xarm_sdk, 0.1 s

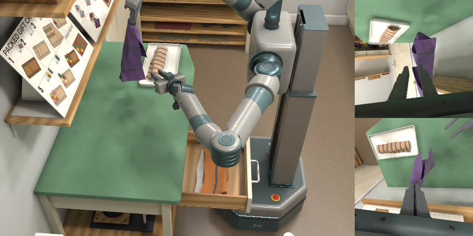R 650 35 1245, 25 -30 -92, 32 92 -21, 3. L 545 140 1037, 53 -80 -27, 83 55 0, 26. Base. Camera 298 1636 2195, 8 -72 -69, -100 -9 -2
right.set_servo_cartesian([649.9, 35.0, 1245.0, -167.0, 19.2, 165.3])
right.set_gripper_position(17)
left.set_servo_cartesian([545.3, 139.5, 1037.3, -179.9, 74.5, 123.6])
left.set_gripper_position(171)
base.move(0.0, 0.0, 0.0)

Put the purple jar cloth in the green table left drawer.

right.set_servo_cartesian([651.0, 32.5, 1243.1, -167.8, 19.4, 158.2])
right.set_gripper_position(29)
left.set_servo_cartesian([544.7, 130.6, 1040.4, -180.0, 74.6, 123.4])
base.move(0.0, -0.2, 0.0)
